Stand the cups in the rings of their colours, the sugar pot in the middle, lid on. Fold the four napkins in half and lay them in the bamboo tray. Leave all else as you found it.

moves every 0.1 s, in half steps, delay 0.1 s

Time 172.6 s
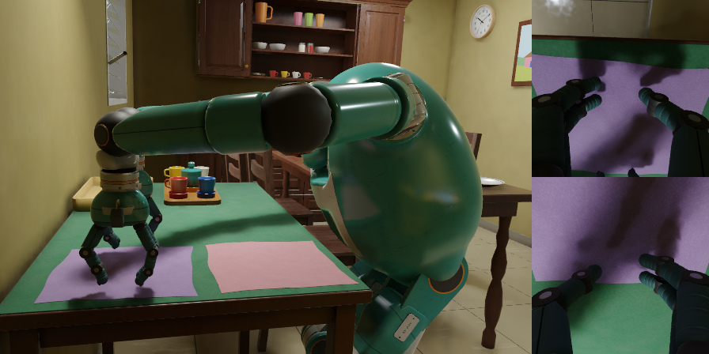C510 R434571470501600500402501479043t500469645i512529647m488530646e474507532 L444571426500600500402500479043t500530646i512470647m488470647e512502394

R498510499 L498510499
hold
L500500500
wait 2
R500500500 L500500500
R500502500 L500502500
R500504500 L500506500
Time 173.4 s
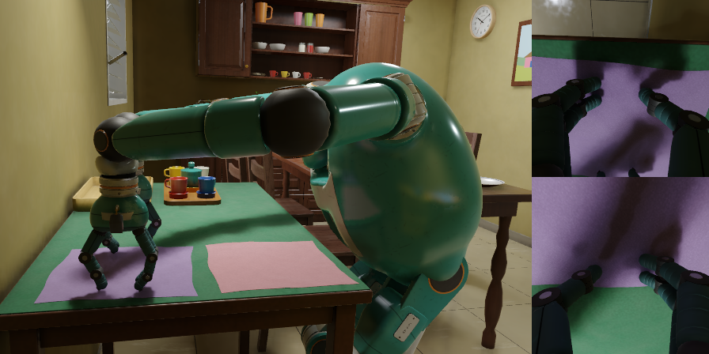C510 R434573470500600500402500479043t500469645i512529647m488530646e475508532 L444572425500600500402500479043t500530646i512470647m488470647e512503395

R500506500 L500506500
R500506500 L500506500
R500506500 L500506500
R500506500 L500508500
R500508500 Lt500501500
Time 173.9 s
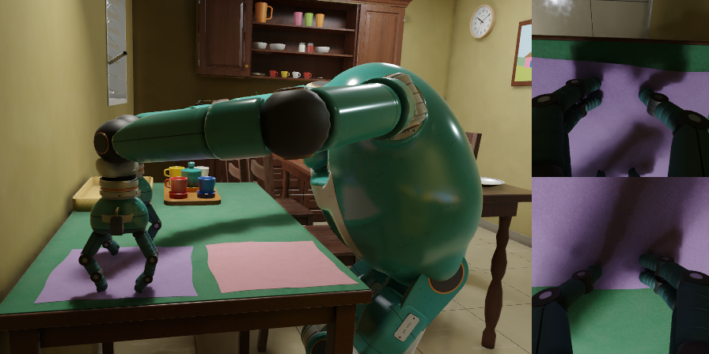C510 R434574470500600500402500479043t500470645i512529646m488530646e475509531 L444573425500600500402500479043t500530646i512470646m488470646e512504395

L500506500500502500500
hold
Lm500500501
R500506500t500499500
Ri500501501m500500501
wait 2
Rt500504500i500495500m500495500 Lt500495500i500505500m500505500
hold
